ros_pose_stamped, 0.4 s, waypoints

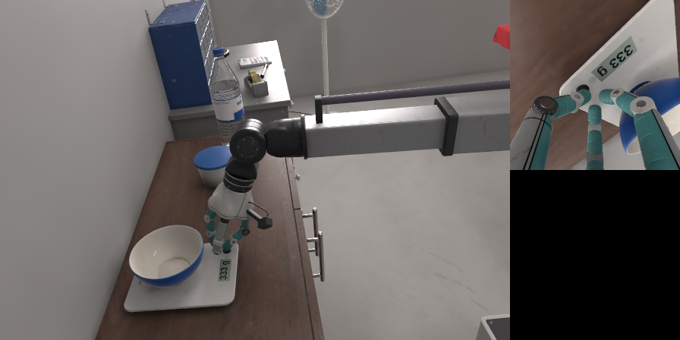R 109 965 841, -11 39 -91, -27 87 41, 13, tips 0 -14 147, 13 7 147, -12 7 147. Camera -517 821 1419, 84 6 -54, -2 -99 -13
pose: {position: {x: 0.1089, y: 0.9647, z: 0.8410}, orientation: {x: 0.145, y: -0.967, z: -0.207, w: 0.025}}
gripper: {position: 0.0128}
thumb: {thumb_x: 0.0000, thumb_y: -0.0145, thumb_z: 0.1467}
index: {index_x: 0.0125, index_y: 0.0073, index_z: 0.1466}
middle: {middle_x: -0.0125, middle_y: 0.0069, middle_z: 0.1466}

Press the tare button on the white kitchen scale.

pose: {position: {x: 0.1099, y: 0.9627, z: 0.8364}, orientation: {x: 0.145, y: -0.967, z: -0.207, w: 0.025}}
gripper: {position: 0.0129}
thumb: {thumb_x: 0.0000, thumb_y: -0.0146, thumb_z: 0.1468}
index: {index_x: 0.0123, index_y: 0.0077, index_z: 0.1468}
middle: {middle_x: -0.0127, middle_y: 0.0070, middle_z: 0.1468}
